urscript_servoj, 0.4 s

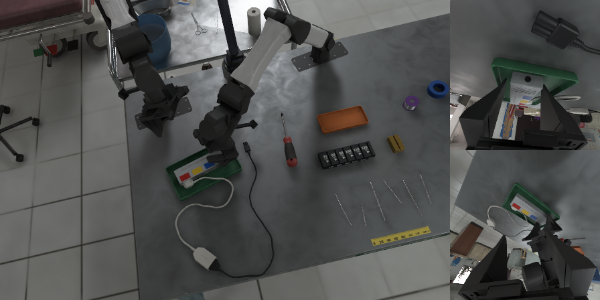R joints 4 -39 120 70 82 -50, 242 -298 178, 47 17 -87, -75 59 -30, 75. L joints 60 44 68 38 78 -20, 312 -174 21, 7 -51 -86, 99 12 0, 66. Camera 859 -240 1015, -49 8 -87, 34 93 -11
servoj([0.0680, -0.6791, 2.0911, 1.2235, 1.4366, -0.8749]) # right
rq_move(0) # right
servoj([1.0466, 0.7756, 1.1931, 0.6642, 1.3692, -0.3482]) # left
rq_move(29) # left

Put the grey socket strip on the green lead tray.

servoj([1.0451, 0.7307, 1.0807, 0.8386, 1.3691, -0.3507]) # left
rq_move(30) # left
